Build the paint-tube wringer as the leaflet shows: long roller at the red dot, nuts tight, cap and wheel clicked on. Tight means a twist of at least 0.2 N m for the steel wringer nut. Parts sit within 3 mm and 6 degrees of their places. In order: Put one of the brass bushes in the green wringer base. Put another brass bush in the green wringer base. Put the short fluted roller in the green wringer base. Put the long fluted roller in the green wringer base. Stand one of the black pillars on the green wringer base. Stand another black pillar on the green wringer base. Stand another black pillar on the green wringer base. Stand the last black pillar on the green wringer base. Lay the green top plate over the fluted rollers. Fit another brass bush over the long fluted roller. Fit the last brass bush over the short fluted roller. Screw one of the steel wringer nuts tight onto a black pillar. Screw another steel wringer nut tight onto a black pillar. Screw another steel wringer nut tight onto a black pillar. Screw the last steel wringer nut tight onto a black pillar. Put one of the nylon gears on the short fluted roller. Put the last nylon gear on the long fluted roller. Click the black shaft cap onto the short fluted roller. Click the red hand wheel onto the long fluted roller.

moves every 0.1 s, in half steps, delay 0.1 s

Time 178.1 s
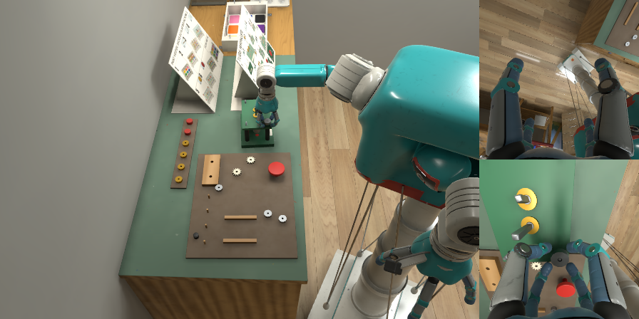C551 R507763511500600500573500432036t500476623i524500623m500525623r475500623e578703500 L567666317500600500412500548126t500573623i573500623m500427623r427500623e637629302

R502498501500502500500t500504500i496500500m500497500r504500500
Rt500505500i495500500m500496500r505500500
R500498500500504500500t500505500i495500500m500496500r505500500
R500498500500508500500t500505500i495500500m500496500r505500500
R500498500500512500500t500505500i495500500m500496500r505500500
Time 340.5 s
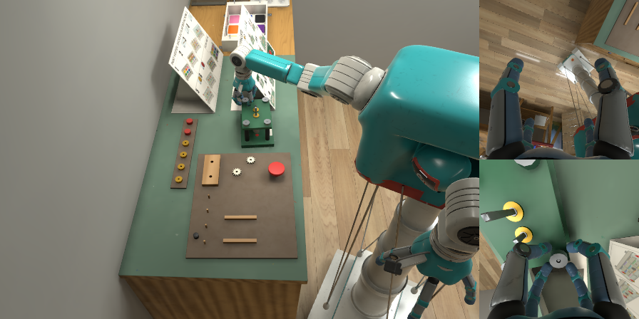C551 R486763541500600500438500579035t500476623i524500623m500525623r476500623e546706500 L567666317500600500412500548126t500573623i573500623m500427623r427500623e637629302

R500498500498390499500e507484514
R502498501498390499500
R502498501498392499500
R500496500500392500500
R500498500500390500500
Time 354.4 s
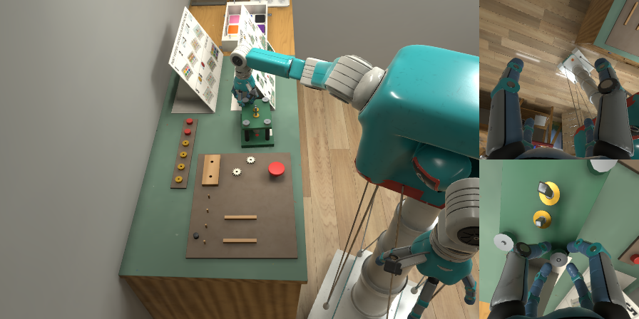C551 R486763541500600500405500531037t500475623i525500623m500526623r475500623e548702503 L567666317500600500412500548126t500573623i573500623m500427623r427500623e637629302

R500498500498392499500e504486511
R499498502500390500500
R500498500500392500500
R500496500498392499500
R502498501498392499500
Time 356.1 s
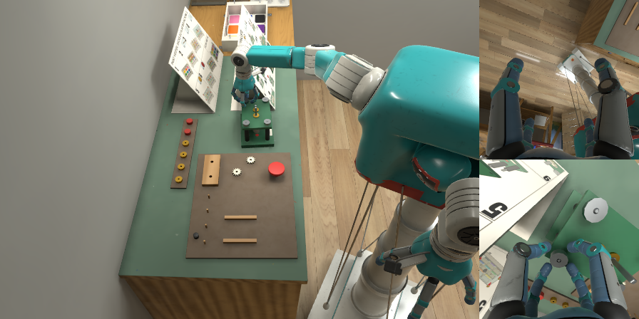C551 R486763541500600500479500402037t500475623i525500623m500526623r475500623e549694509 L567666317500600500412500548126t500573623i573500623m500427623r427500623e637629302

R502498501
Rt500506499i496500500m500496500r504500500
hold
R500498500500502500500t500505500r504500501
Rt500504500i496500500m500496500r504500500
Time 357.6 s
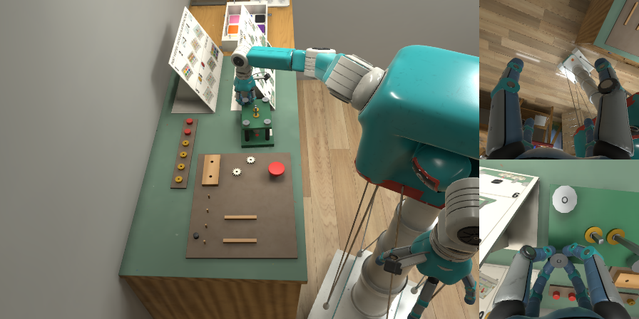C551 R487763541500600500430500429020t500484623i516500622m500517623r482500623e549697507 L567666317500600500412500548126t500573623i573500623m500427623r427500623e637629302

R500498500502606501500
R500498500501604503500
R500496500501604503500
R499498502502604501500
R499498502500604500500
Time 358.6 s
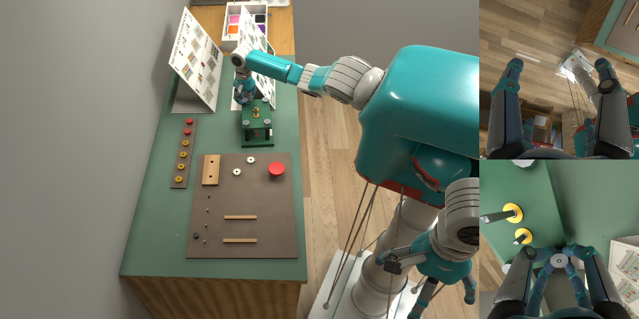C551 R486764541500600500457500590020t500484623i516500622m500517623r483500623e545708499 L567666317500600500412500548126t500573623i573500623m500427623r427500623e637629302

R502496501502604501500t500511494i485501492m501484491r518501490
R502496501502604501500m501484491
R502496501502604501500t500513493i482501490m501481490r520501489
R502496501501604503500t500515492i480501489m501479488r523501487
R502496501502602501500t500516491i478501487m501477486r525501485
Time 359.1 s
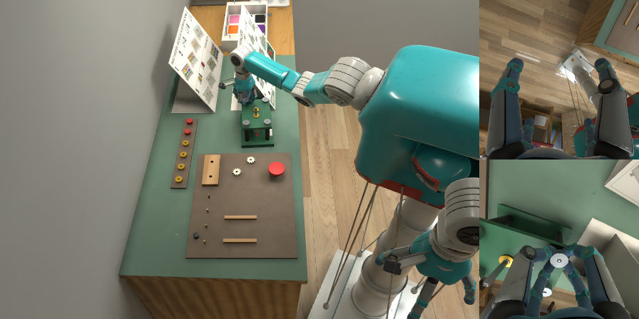C551 R486764541500600500549500587020t500484623i516500622m500517623r483500623e541712494 L567666317500600500412500548126t500573623i573500623m500427623r427500623e637629302

R502496501502604501500t500514492i481501489m501480488r522501487
R502496501500584500500t500515491i480501488m502478487r523501486
R502496501500546500500t500516491i479501487m502478486r525501485
Rt500515492i481501489m502480488r523501487
Rt500513494i483501491m502482490r520501489
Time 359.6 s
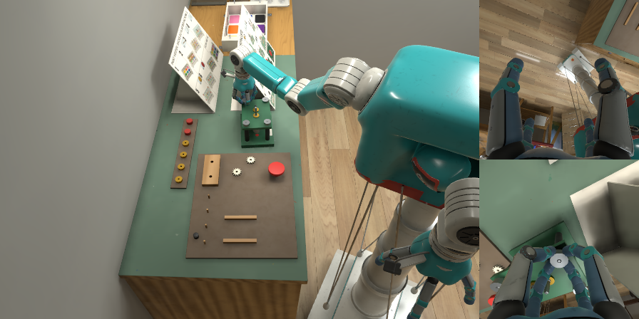C551 R486764541500600499596500528019t500484622i516500622m500517623r483500623e536715489 L567666317500600500412500548126t500573623i573500623m500427623r427500623e637629302

Rt500514493i481501490m502480489r523501487
Rt500508496i489500495m501488495r513500494
Rt500501500i499500500m500499500r501500500
R503496499500496500500t500499500i501500500m500501500r499500500
R503496499500492500500t500498500i502500500m500502500r498500500
R502498501500484500500t500497499i503500499m500503499r497500499
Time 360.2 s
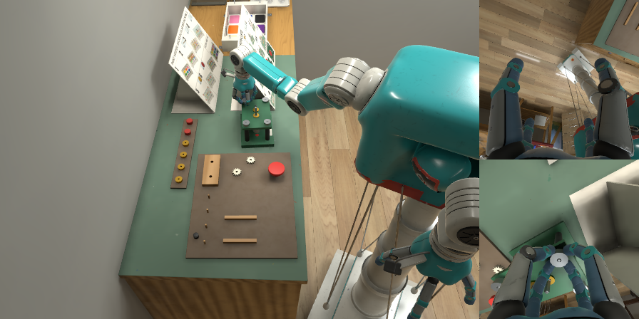C551 R486764541500600500596500530023t500482623i518500623m500519623r481500623e536715489 L567666317500600500412500548126t500573623i573500623m500427623r427500623e637629302

R500498500500470500500t500494499i505500499m500506499r494500499
R500498500500446500500t500494500i506500500m500505500r495500500
R500498500500418500500
R500498500498400499500m500502501
R500498500498392499500r499500500
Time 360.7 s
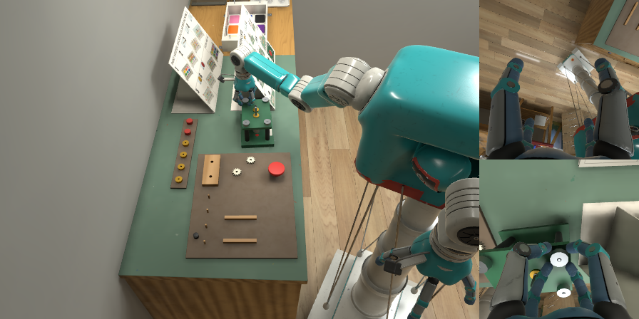C551 R487764541500600500570500571035t500475623i524500623m500524623r476500623e539714492 L567666317500600500412500548126t500573623i573500623m500427623r427500623e637629302

R500498500498390499500
R500498500500392500500r499500500
R500498500498392499500
R502498501498392499500
R501496503498392499500
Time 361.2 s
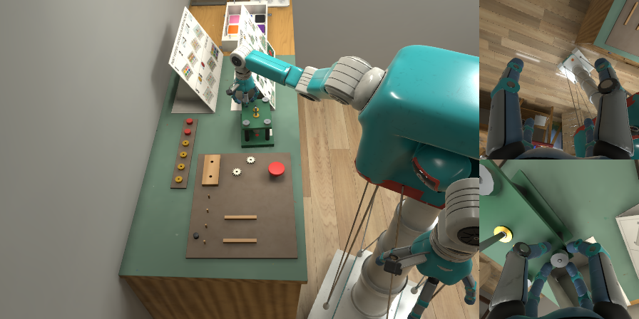C551 R486764541500600500487500599036t500475623i525500623m500525623r475500623e544709498 L567666317500600500412500548126t500573623i573500623m500427623r427500623e637629302

R499498502498392499500
R500498500498392499500
R502498501498390499500
R502498501500390500500
R502498501500392500500
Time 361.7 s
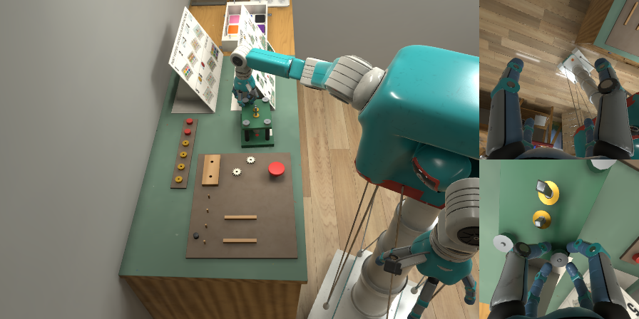C551 R487763541500600500406500533036t500475623i525500623m500525623r475500623e547703503 L567666317500600500412500548126t500573623i573500623m500427623r427500623e637629302

R500498500498392499500
R500496500498390499500e501484512
R500498500498390499500
R500498500498392499500
R502498501501392498500
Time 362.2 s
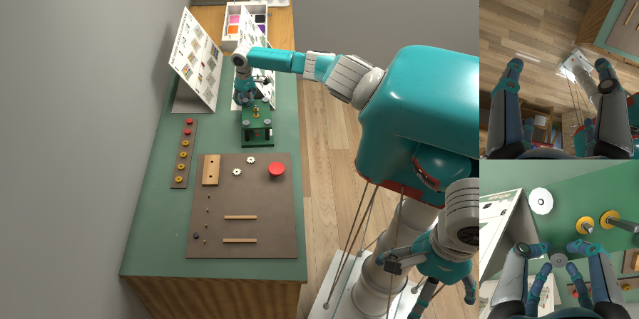C551 R486763541500600500416500446036t500475623i525500623m500525623r475500623e549698507 L567666317500600500412500548126t500573623i573500623m500427623r427500623e637629302

R502498501500392500500
R500498500498412499500
R500498500498454499500
hold
hold
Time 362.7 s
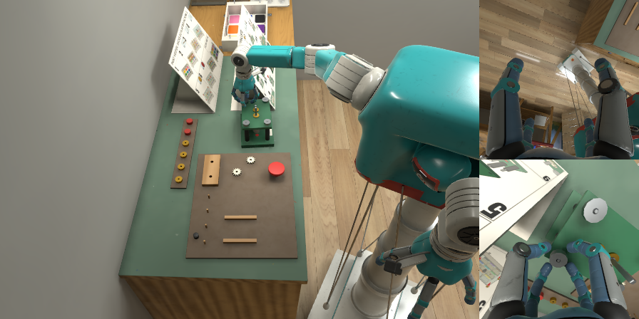C551 R486763541500600500480500402036t500475623i525500623m500525623r475500623e549693509 L567666317500600500412500548126t500573623i573500623m500427623r427500623e637629302

Rt500503500i498500500m500496500r503500500
Rt500505500i496500500m500494500r504500500
R499498502500502500500t500505500r504500500
Rt500505500i496500500m500494500r505500500
R500498500500504500500t500505500i496500500m500494500r505500500
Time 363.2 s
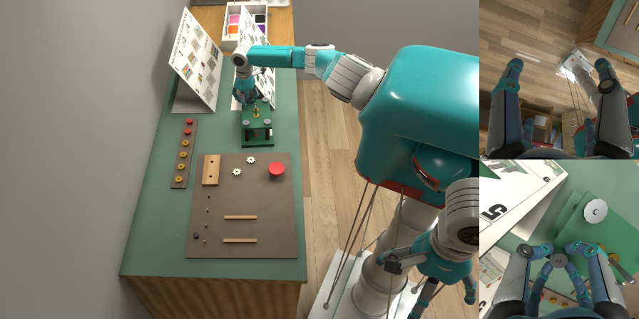C551 R487763541500600499479499402027t500480623i521500623m500520624r479500623e549693509 L567666317500600500412500548126t500573623i573500623m500427623r427500623e637629302

R500498500500508500500t500505500i496500500m500499499r505500500
R502498501500514500500t500501500i496500500m500500499r501500500
R502498501500522500500i496500501r499500500
R500498500502540501500t500499499i495500500
R500498500502560501500t500508497i492500496m500490496r511500496
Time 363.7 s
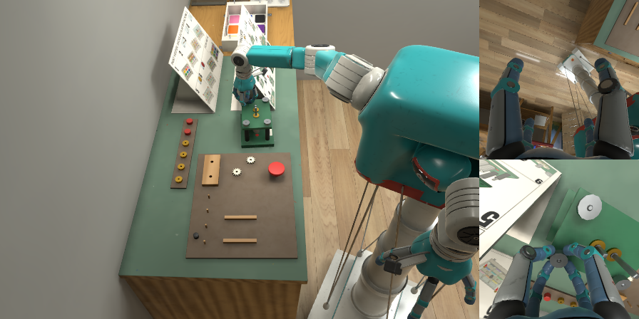C551 R487763541500600499469500405024t500482624i517500623m500520624r480500624e549694509 L567666317500600500412500548126t500573623i573500623m500427623r427500623e637629302

R500498500500580500500t500513494i485500491m500482491r518500491e499520488
R498498499500596500500t500512495m500483492r517500492
R498498499502604501500t500512494i484500491m500482491r518500491
R500496500502604501500
R499496502501604503500t500513493i482500490m500480490r520500490
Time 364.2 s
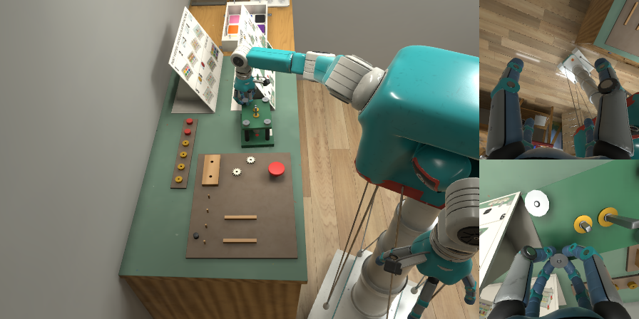C551 R487763541500600500408500461020t500485623i516500623m500518623r482500623e549698506 L567666317500600500412500548126t500573623i573500623m500427623r427500623e637629302

R499496502501606503500t500511494i485500491m500482491r518500491
R499496502502604501500t500512494i483500491m500481491r518500491
R499496502502604501500t500514493i481500489m500479489r521500489
R499496502502604501500t500516492i479500488m500477487r523500487
R501496503501606503500t500516491i478500487m501476486r524500486
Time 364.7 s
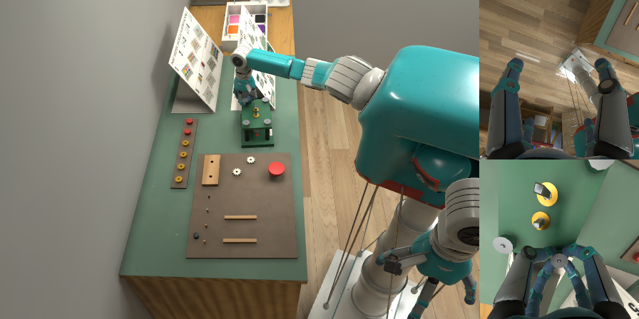C551 R486764541500600500415500553019t500485623i516500623m500517623r483500623e548703503 L567666317500600500412500548126t500573623i573500623m500427623r427500623e637629302

R501496503501606503500e486524478
R501496503502604501500m501476486
R501496503500606500500
R501496503500604500500t500515492i481500489m501478488r521500488
R501496503502604501500t500516491i478500487m501476486r523500487
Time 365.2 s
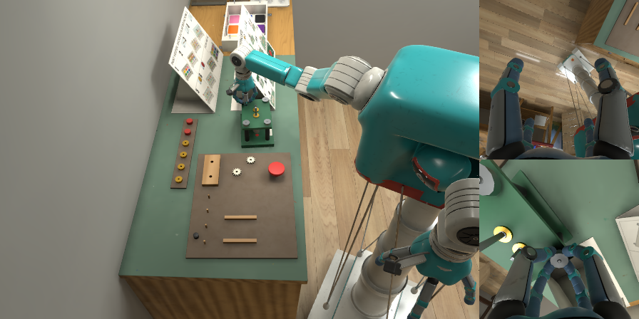C551 R486764541500600500495500600019t500485623i516500623m500517623r483500623e544709498 L567666317500600500412500548126t500573623i573500623m500427623r427500623e637629302

R504496502502606501500t500514492i482500490m501479488r520500489
R504496502502606501500t500516491i480500488m501477486r522500487
R504496502502604501500i479500487m501476485r523500486
R502496501502602501500m501476485
R502494501500596500500m501476485
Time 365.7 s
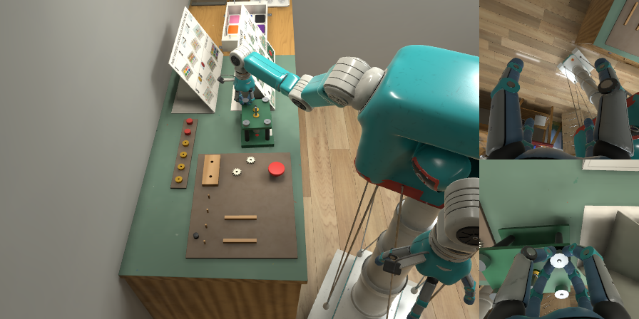C551 R486764541500600500579500561019t500485623i516500623m500517623r483500623e539713492 L567666317500600500412500548126t500573623i573500623m500427623r427500623e637629302

R503494499500562500500m501476485
Rt500517490m502476485
Rm502476485
R503496499500500500500m502476485
Rm502476486
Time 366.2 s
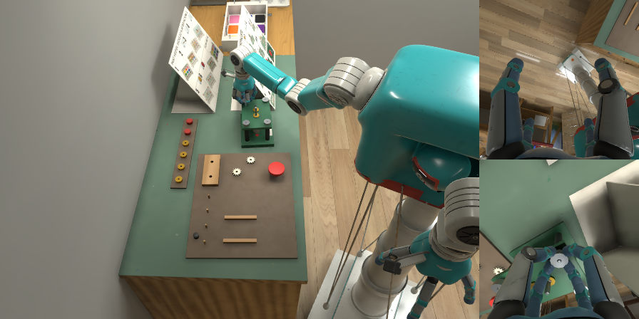C551 R486764541500600500596500528019t500485623i516500623m500517623r483500623e536715489 L567666317500600500412500548126t500573623i573500623m500427623r427500623e637629302

Rt500513493i484500491m502481490r518500490
Rt500504498i494500497m501493497r506500497
R503494499500496500500t500499500i501500500m500501500r499500500
R503496499500492500500t500498500i502500500m500502500r498500500
R503496499501488498500t500497500i503500500m500503500r497500500
R500498500500474500500t500497500i504500500m500504500r496500500
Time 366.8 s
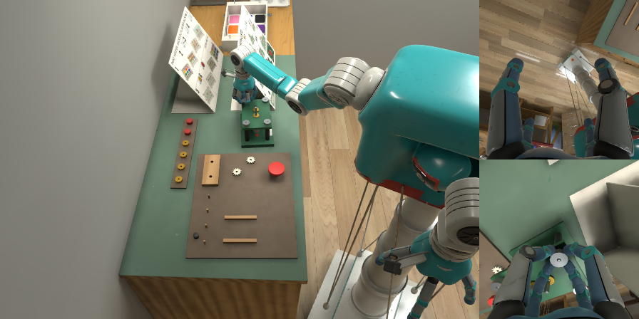C551 R486764541500600500595500530024t500482623i518500623m500519623r481500623e537715489 L567666317500600500412500548126t500573623i573500623m500427623r427500623e637629302

R500498500498456499500t500494500i506500500m500505500r495500500
R500498500498428499500
R500498500500404500500
R500498500500392500500t500499500
R502498501498390499500
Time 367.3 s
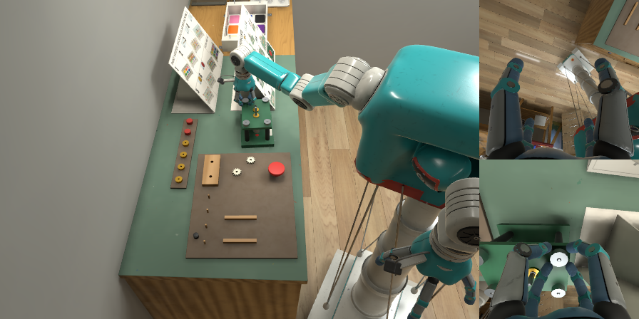C551 R486764541500600500560500580035t500476623i524500623m500524623r476500623e540713493 L567666317500600500412500548126t500573623i573500623m500427623r427500623e637629302

R502498501498392499500
R500498500498390499500
R500498500498390499500
R501498503498390499500
R502498501498390499500
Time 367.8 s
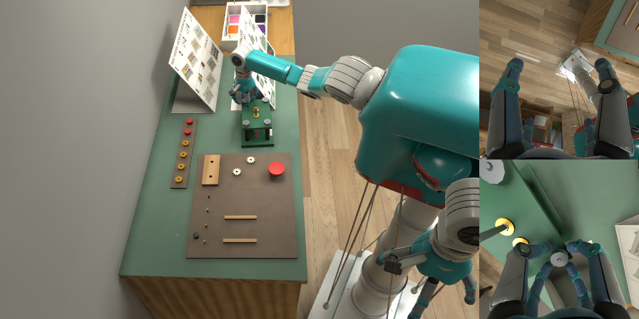C551 R486763541500600500464500593035t500475623i524500623m500524623r476500623e545708499 L567666317500600500412500548126t500573623i573500623m500427623r427500623e637629302

R500498500500390500500
R500498500500390500500
R500498500498388499500
R500498500498390499500
R502498501498390499500e505484513
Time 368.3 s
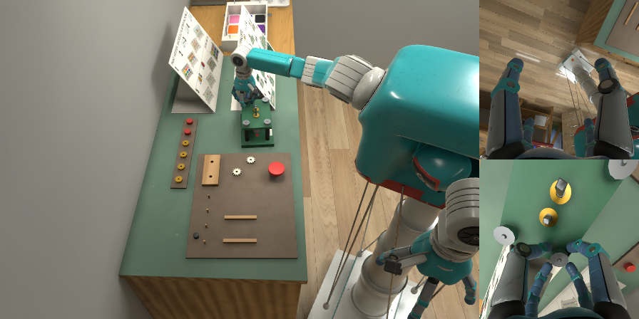C551 R486764541500600500402500518035t500475623i524500623m500524623r476500623e548702504 L567666317500600500412500548126t500573623i573500623m500427623r427500623e637629302

R501496503500390500500
R500496500500392500500
R500498500499392497500
R500498500499390497500
R500498500498390499500
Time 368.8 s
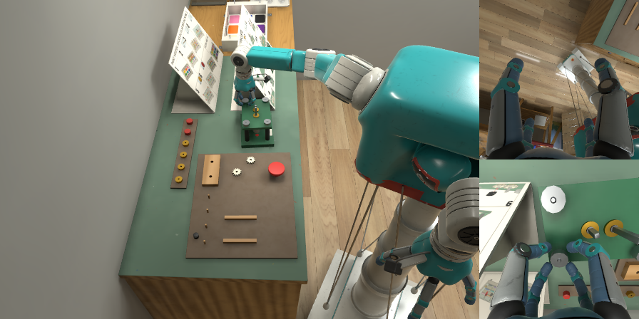C551 R487763541500600500432500426035t500475623i524500623m500524623r476500623e549696507 L567666317500600500412500548126t500573623i573500623m500427623r427500623e637629302

R502498501498396499500
R502498501500434500500
R502498501500474500500
R500498500
hold
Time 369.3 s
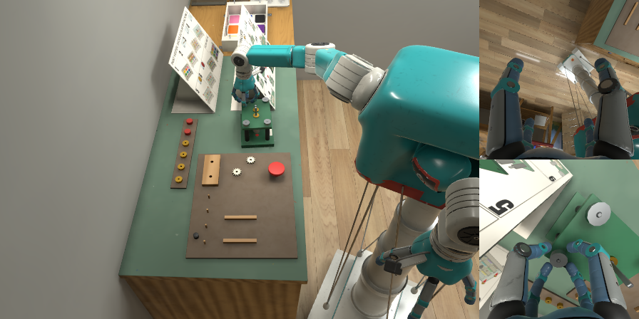C551 R487763541500600500486500401035t500475623i524500623m500524623r476500623e549693510 L567666317500600500412500548126t500573623i573500623m500427623r427500623e637629302

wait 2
R500498500500502500500t500505500i495500500m500495500r505500500
hold
R500498500500502500500t500505500i495500500m500495500r505500500
Rt500505500i495500500m500495500r505500500
R500498500500504500500t500505500i495500500m500495500r505500500
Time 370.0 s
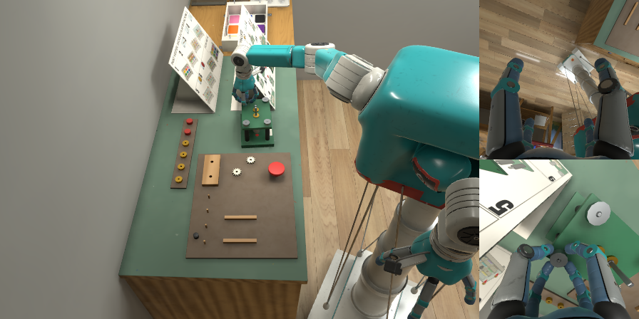C551 R487763541500600500485500401028t500480623i521500623m500521623r479500623e549693509 L567666317500600500412500548126t500573623i573500623m500427623r427500623e637629302

R500498500500508500500t500506500i495500500m500499500r501500500
R500498500500514500500t500504498i496500498m500495498r505500498
R500500500500522500500t500510495i487500493m500485493r515500493
R500500500500540500500t500513493i482500490m500480490r520500490
R500498500502560501500t500512493i483500491r518500491e502516490
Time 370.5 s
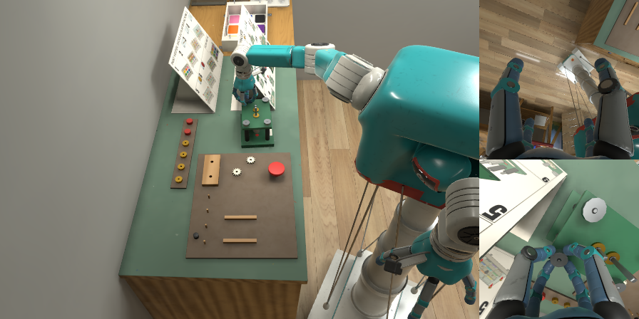C551 R486763541500600500477500403023t500483624i517500624m500519624r481500624e549693509 L567666317500600500412500548126t500573623i573500623m500427623r427500623e637629302

R500498500502582501500
R500498500501596503500
R500498500501604503500
R500498500500606500500
R499496502500606500500
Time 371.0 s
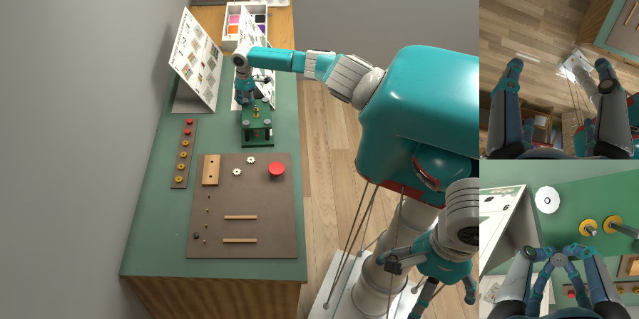C551 R486763541499600500415500448020t500484623i516500623m500518623r483500623e549698507 L567666317500600500412500548126t500573623i573500623m500427623r427500623e637629302

R499496502502606501500
R499496502502606501500t500512494i483500491m500481490r518500491
R499496502502606501500t500514493i480500489m500479488r520500489e491524482
R501496503502606501500t500512494i483500491m500481490r518500491
R501496503502608501500t500514492i480500489m500479488r520500489
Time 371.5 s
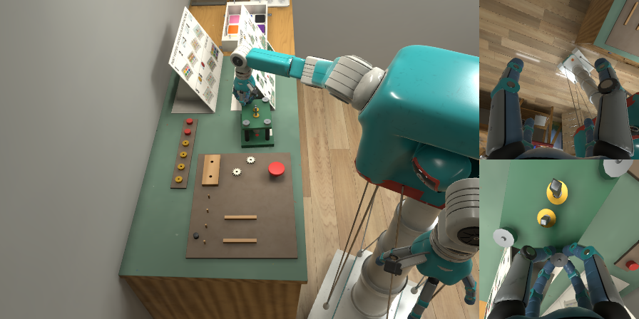C551 R486763541500600500405500532020t500484623i516500623m500517623r483500623e547703503 L567666317500600500412500548126t500573623i573500623m500427623r427500623e637629302

R501496503502608501500t500516491i478500487m500477486r522500487
R501496503501606503500i477500486m500476486r523500486
R501496503501606503500
R501496503502606501500
R501496503500606500500
